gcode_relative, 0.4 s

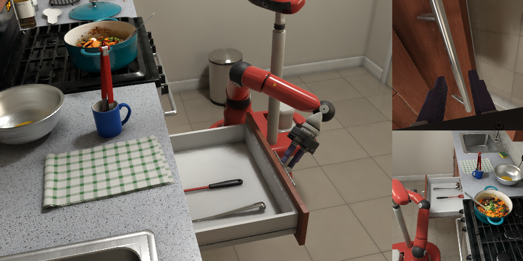R 48 588 677, 68 30 -67, -70 0 -71, 30. Camera 564 1701 1645, -14 -81 -56, -98 20 -5

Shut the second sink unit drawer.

G91 G1 X15.8 Y6.9 Z-17.6 A0.1 B0.2 C0.1 S30.2
